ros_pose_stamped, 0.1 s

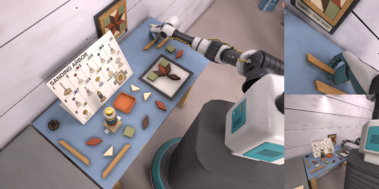R 458 -647 19, 0 0 -100, 88 -47 0, 16, tips 15 32 124, 24 62 125, 7 63 125, -10 41 58, -21 41 53. Base. Camera 332 325 1051, 9 -47 -88, -97 -24 3
pose: {position: {x: 0.4584, y: -0.6475, z: 0.0192}, orientation: {x: -0.859, y: -0.513, z: -0.001, w: 0.001}}
gripper: {position: 0.0162}
thumb: {thumb_x: 0.0153, thumb_y: 0.0316, thumb_z: 0.1237}
index: {index_x: 0.0236, index_y: 0.0625, index_z: 0.1250}
middle: {middle_x: 0.0066, middle_y: 0.0631, middle_z: 0.1245}
ring: {ring_x: -0.0099, ring_y: 0.0414, ring_z: 0.0582}
little: {little_x: -0.0215, little_y: 0.0410, little_z: 0.0527}
base: {forward: 0.0000, left: 0.0000, turn_left: 0.000}

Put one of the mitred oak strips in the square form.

pose: {position: {x: 0.4584, y: -0.6478, z: 0.0249}, orientation: {x: -0.859, y: -0.513, z: -0.001, w: 0.001}}
gripper: {position: 0.0014}
thumb: {thumb_x: 0.0162, thumb_y: 0.0367, thumb_z: 0.1225}
index: {index_x: 0.0228, index_y: 0.0602, index_z: 0.1247}
middle: {middle_x: 0.0065, middle_y: 0.0607, middle_z: 0.1238}
ring: {ring_x: -0.0106, ring_y: 0.0420, ring_z: 0.0579}
little: {little_x: -0.0213, little_y: 0.0415, little_z: 0.0522}
base: {forward: 0.0000, left: 0.0001, turn_left: 0.000}
